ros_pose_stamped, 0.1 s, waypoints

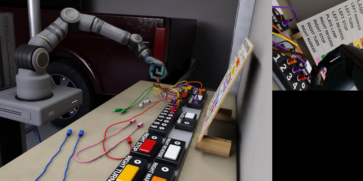R 507 300 156, 21 -33 -92, 98 6 20, 3, tips 14 28 90, 15 50 92, 5 37 53. Base. Camera 780 -757 432, -32 90 -29, 93 35 6
pose: {position: {x: 0.5075, y: 0.3004, z: 0.1557}, orientation: {x: 0.684, y: 0.702, z: -0.043, w: 0.194}}
gripper: {position: 0.0029}
thumb: {thumb_x: 0.0139, thumb_y: 0.0283, thumb_z: 0.0904}
index: {index_x: 0.0151, index_y: 0.0503, index_z: 0.0925}
middle: {middle_x: 0.0053, middle_y: 0.0373, middle_z: 0.0527}
base: {forward: 0.0000, left: 0.0000, turn_left: 0.000}

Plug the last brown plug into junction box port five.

pose: {position: {x: 0.5510, y: 0.2421, z: 0.1657}, orientation: {x: 0.768, y: 0.607, z: 0.204, w: 0.021}}
gripper: {position: 0.0000}
thumb: {thumb_x: 0.0165, thumb_y: 0.0464, thumb_z: 0.0800}
index: {index_x: 0.0191, index_y: 0.0317, index_z: 0.0796}
middle: {middle_x: 0.0052, middle_y: 0.0373, middle_z: 0.0526}
base: {forward: 0.0000, left: 0.0010, turn_left: 0.000}
